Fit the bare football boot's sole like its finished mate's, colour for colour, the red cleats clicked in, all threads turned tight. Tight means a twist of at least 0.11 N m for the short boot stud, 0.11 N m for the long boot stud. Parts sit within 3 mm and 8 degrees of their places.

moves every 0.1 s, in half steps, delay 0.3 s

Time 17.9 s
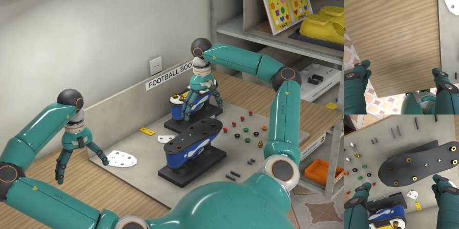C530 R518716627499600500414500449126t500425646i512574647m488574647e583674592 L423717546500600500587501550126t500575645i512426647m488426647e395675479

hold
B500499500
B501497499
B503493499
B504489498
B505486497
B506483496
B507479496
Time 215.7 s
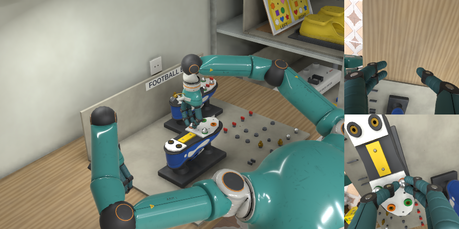C530 R508728623498600504446495584008t500488645i512513647m488513646e583684629 L448726534500600500418500558062t500540645i512461646m488461647e461698468

R500500500500556500500
R500500500500556500500t500516492i500485494m500488495
R503500500500546500500t500518491i500484493m500486494
R503500500500534500500t500520490i500484493m500483493
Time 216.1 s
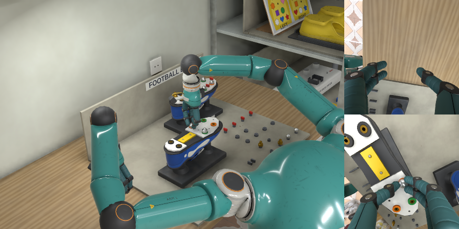C530 R508728622499600505473495596008t500488645i512513647m488513646e582683628 L448726534500600500418500558062t500540645i512461646m488461647e461698468

R506500499498518499500
hold
Rm500482492
hold
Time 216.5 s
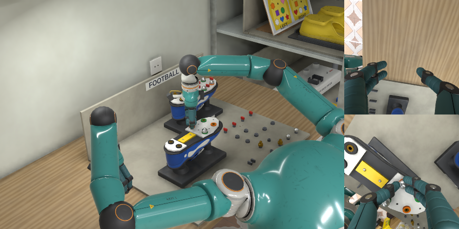C530 R507728622499600504497496600007t500489645i512511647m488514646e582683628 L448726534501600500418500558062t500540645i512461646m488461647e461698468

hold
R507500500500500497500t500510496i500492497m500490497
R507500500500496497500t500499500i500499500m500499500
R507500500500488497500t500499500i500502500m500501500
R507500500500476497500t500498500i500503500m500502500
R508500503501442498500t500497500i500504500m500503500e508500506
R506500505500410500500t500495500i500506500m500504500e509506512
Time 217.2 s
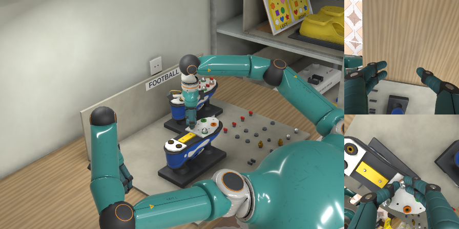C530 R507728622499600504495496600009t500487645i512511647m488516647e582683628 L448726534501600500418500558062t500540645i512461646m488461647e461698468

R504500505498394499500t500495500i500505500m500502500e507510510
R502500504498392499500i500504499
R500500503500392500500i500501500m500499500
R499500502500398500500
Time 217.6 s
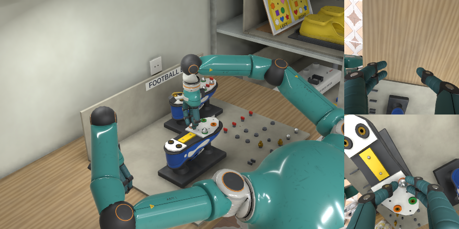C530 R508728623497600504448495585018t500483645i512517647m488519647e583684630 L448726534500600500418500558062t500540645i512461646m488461647e461698468

R500500500500428500500i500499500
R500500500500460500500
hold
R500500500500496500500
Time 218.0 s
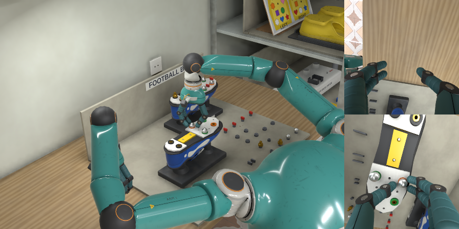C530 R508728624496600501405495532021t500480645i512519647m488519647e584686631 L448726534500600500418500558062t500540645i512461646m488461647e461698468

hold
hold
R502500501t500505500i500495500m500494500
hold
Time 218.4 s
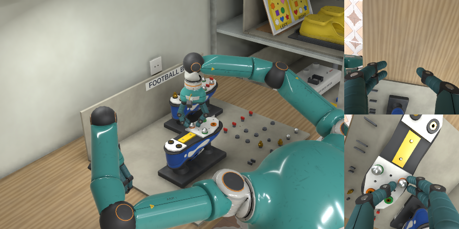C530 R508727623495600501401495514021t500480645i512519647m488518647e584687631 L448726534500600500418500558062t500540645i512461646m488461647e461698468

R502500501500502500500t500505500i500495500m500494500
R500500500t500505500i500499500m500494500
Rt500505500m500499499
R500500500501502498500t500504498i500495498m500496498
Rt500511495i500489496m500490496
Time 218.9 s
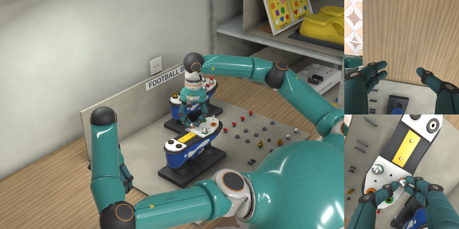C530 R508727624495600501401495515011t500486646i512515647m488513647e584687632 L448726534500600500418500558062t500540645i512461646m488461647e461698468

R500500500500502500500t500514493i500486495m500487495
R500500500i500487495
R500500500500506500500t500514493i500487495
R501500498500526500500
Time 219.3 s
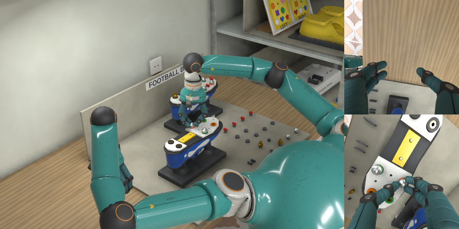C530 R509727624496600501401496517008t500487645i512514647m488511647e584687631 L448726534500600500418500558062t500540645i512461646m488461647e461698468

R501500498500546500500
R501500498500556500500t500515493i500485495m500487495
R501500498500556500500t500517492i500484494m500485494
R502500501500546500500t500519490i500483493m500483492
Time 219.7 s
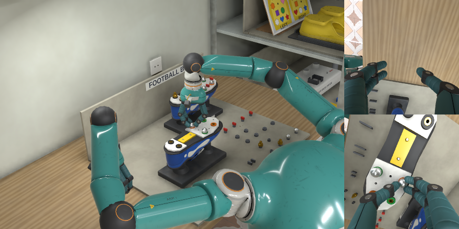C530 R509728623496600502406496534008t500488645i512514647m488511647e584686631 L448726534500600500418500558062t500540645i512461646m488461647e461698468

R502500501500532500500m500482492
R502502501500518500500
Rt500518491m500481491
hold
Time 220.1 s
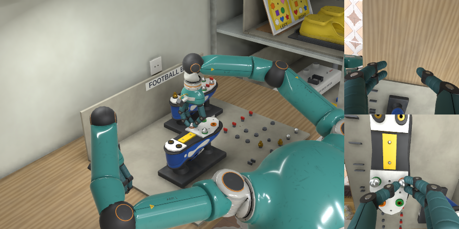C530 R508727623496600503422495563007t500488644i512513647m488512647e583685630 L448726534500600500418500558062t500540645i512461646m488461647e461698468

R502502504
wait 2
R503502502500532500500
R503502502500560500500e501488496
R503504502500556497500
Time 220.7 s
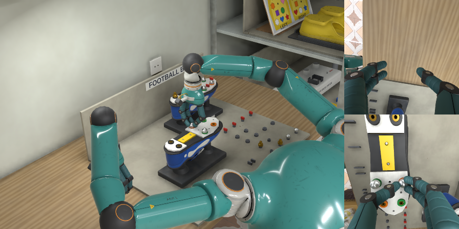C530 R508727623496600503424495565006t500489644i512512646m488512647e583685630 L448726534500600500418500558062t500540645i512461646m488461647e461698468

R505506504500536497500t500512495
R505506504500518500500
Ri500486494
R508506503500502497500
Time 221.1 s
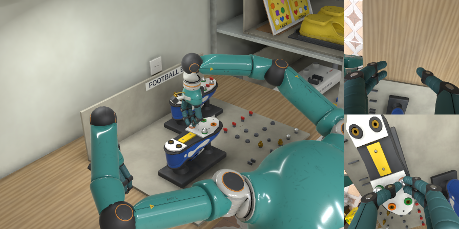C530 R508727623498600504452496588002t500492643i512511646m488511647e583683629 L448726534501600500418500558062t500540645i512461646m488461647e461698468

hold
hold
R506506505501498498500t500506497i500493497m500491496
R506506505501496498500t500500499i500499500m500499500
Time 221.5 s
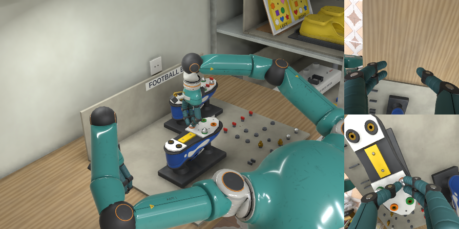C530 R508727623497600504454496589002t500492643i512511647m488511647e583683629 L448726534501600500418500558062t500540645i512461646m488461647e461698468

R506506505500488497500t500498500i500502500m500502500
R506508505500476497500t500497500i500503500m500503500
R504508505500444497500t500497500i500504500m500504500
R502506507498414499500t500494501i500506500m500507500
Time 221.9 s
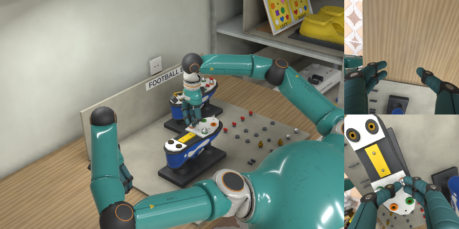C530 R508727623497600504451495587004t500490643i512512647m488511647e583683629 L448726534501600500418500558062t500540645i512461646m488461647e461698468

R500506507498400499500t500491502i500506500m500507500
R499504504500404500500t500491502m500504500
R500500500500430500500t500496502i500501500
R501500498500462500500
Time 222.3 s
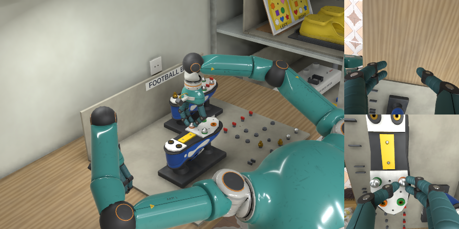C530 R509727624496600502412496548016t500484644i512518646m488517646e584686631 L448726534500600500418500558062t500540645i512461646m488461647e461698468

R500500500500484500500i500499500
hold
R498500499
hold
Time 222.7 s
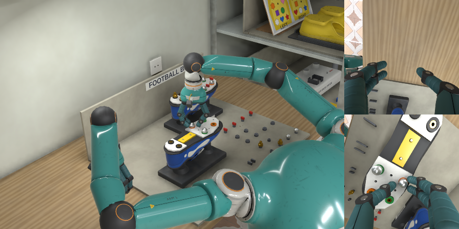C530 R509728624496600500401496515022t500480646i512519646m488519647e584688632 L448726534500600500418500558062t500540645i512461646m488461647e461698468

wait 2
Rt500506500i500496500m500495500
R500500497
R500500497500502500500t500506500i500496500m500495500
Rt500506500i500496500m500495500
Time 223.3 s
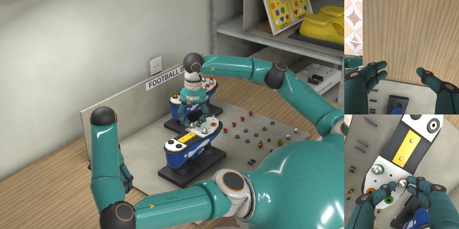C530 R509728624496600500401495515021t500480646i512519646m488519647e583688632 L448726534500600500418500558062t500540645i512461646m488461647e461698468

Rt500501500i500495500m500499500
R500500500500502500500t500504498i500498499m500497499
Rt500512494i500492497m500491496
Rt500520490i500487494m500485493
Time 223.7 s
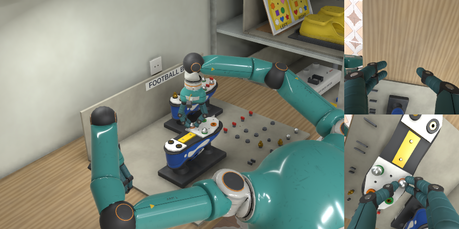C530 R508728623495600501401495516011t500486646i512515647m488514647e583688632 L448726534500600500418500558062t500540645i512461646m488461647e461698468

Rt500516493i500489496m500489496
R500500500500506500500m500489496
R500500500500526500500e500492497
R500500500500546500500m500488495
